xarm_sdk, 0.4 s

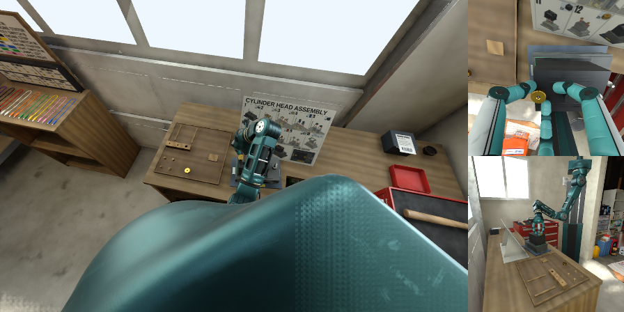R 340 -313 1032, 0 0 -100, -95 -32 0, 33, tips 0 -28 153, 20 11 152, -21 12 152. Base. Head -39 61. Camera 78 -36 1711, 37 -31 -88, -63 -77 0
arm.set_servo_cartesian([339.8, -312.6, 1031.8, -179.8, 0.2, -71.6])
arm.set_gripper_position(191)
arm.move_thumb(0.0, -27.8, 153.4)
arm.move_index(19.6, 11.3, 151.7)
arm.move_middle(-21.0, 12.1, 152.2)
base.move(0.0, 0.0, 0.0)
head.move(-39.4, 61.3)

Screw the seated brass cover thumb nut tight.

arm.set_servo_cartesian([344.5, -295.9, 1029.4, -179.8, 0.4, -71.2])
arm.set_gripper_position(183)
arm.move_thumb(0.0, -24.2, 152.7)
arm.move_index(21.6, 12.3, 152.7)
arm.move_middle(-19.0, 11.8, 152.1)
base.move(-0.2, 0.0, -0.1)
